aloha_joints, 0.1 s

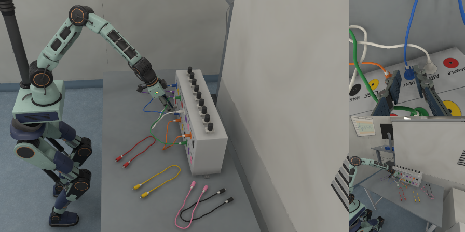R joints -11 35 -42 97 57 38 -58, 645 -175 956, 49 -2 -87, 5 100 1, 29. Torso joints 308. Base. Camera 396 -1431 1972, 16 75 -64, 98 -17 5
[-0.192, 0.619, -0.729, 1.699, 0.990, 0.657, -1.007, 0.21, 0.308, 0.000, 0.000, 0.000]

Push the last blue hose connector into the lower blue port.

[-0.361, 0.579, -0.929, 1.670, 0.774, 0.800, -0.627, 0.21, 0.308, 0.000, 0.000, 0.000]
